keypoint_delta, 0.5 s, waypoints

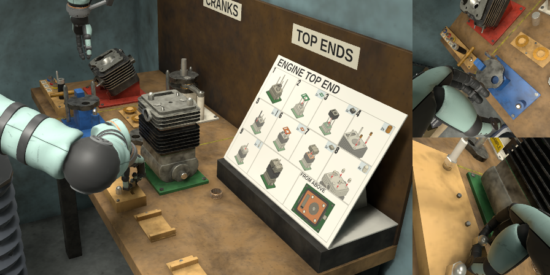R -167 670 1088, 0 100 -1, 44 1 90, 5, tips 15 26 91, 15 51 92, 6 36 62. L -329 430 1403, 19 91 -38, 42 -42 -80, 32, tips 13 -16 105, 20 -61 105, 5 -62 105. Base. Camera 1477, 1 44 90, 100 -2 0

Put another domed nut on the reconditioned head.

R500500500502500504498500496t501503497i501496497m500500497 L500500500502498496498502504t500500500i500500500m500500500 B500500500
